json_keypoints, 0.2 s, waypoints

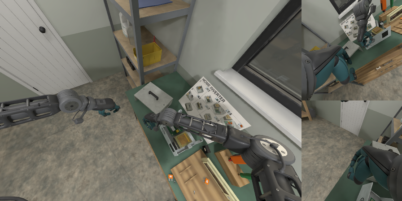R 420 72 159, -32 10 -94, 60 79 -13, 0, tips 19 35 106, 21 54 108, 7 45 63, -10 43 56. L 416 279 291, -1 0 -100, -64 77 1, 6, tips 18 -32 106, 18 -62 108, 7 -44 74, -10 -40 66. Base. Head 11 59. Camera 227 13 828, 51 10 -86, 20 -98 0
{"right": {"points": [458.6, 60.1, 272.2, 413.8, 63.8, 160.5, 425.8, 79.5, 157.9], "thumb": [18.6, 35.5, 106.4], "index": [20.6, 53.9, 108.1], "middle": [6.5, 44.7, 62.6], "ring": [-9.9, 43.2, 56.0]}, "left": {"points": [417.4, 278.1, 411.2, 408.0, 288.7, 291.3, 424.5, 268.8, 291.1], "thumb": [17.8, -32.0, 106.2], "index": [18.4, -61.9, 107.8], "middle": [6.5, -43.7, 74.0], "ring": [-9.9, -40.1, 65.8]}, "base": [0.0, 0.0, 0.000], "head": [0.199, 1.028]}

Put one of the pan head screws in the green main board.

{"right": {"points": [464.8, 48.6, 274.5, 424.7, 46.9, 160.9, 434.4, 64.3, 159.0], "thumb": [19.6, 41.6, 103.3], "index": [20.7, 47.4, 104.1], "middle": [6.5, 44.7, 62.5], "ring": [-9.9, 43.3, 56.1]}, "left": {"points": [417.0, 278.3, 411.1, 407.5, 289.1, 291.3, 424.3, 268.8, 291.0], "thumb": [17.9, -31.8, 106.4], "index": [18.4, -61.9, 107.7], "middle": [6.6, -43.7, 73.5], "ring": [-9.9, -40.2, 65.4]}, "base": [0.0, -0.1, 0.000], "head": [0.200, 1.028]}
